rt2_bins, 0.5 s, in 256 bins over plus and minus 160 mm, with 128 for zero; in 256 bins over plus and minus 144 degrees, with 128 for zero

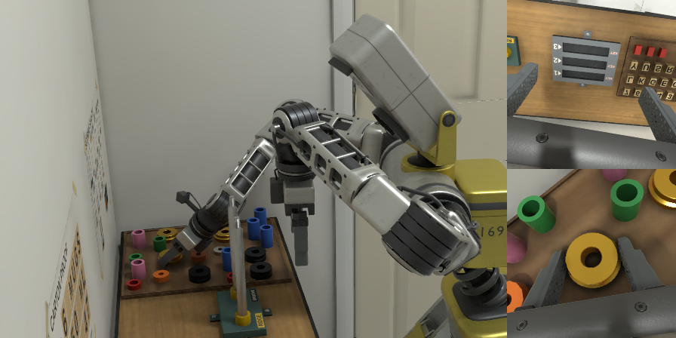R 593 -296 26, 66 -29 -70, -40 -92 0, 57. L 305 245 322, 0 0 -100, 0 100 0, 110. Base. Camera 363 1465 945, 1 -93 -37, -100 1 -5

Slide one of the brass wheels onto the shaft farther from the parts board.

0 128 129 143 128 128 128 145 128 128 128 128 128 128 0 128 128 128
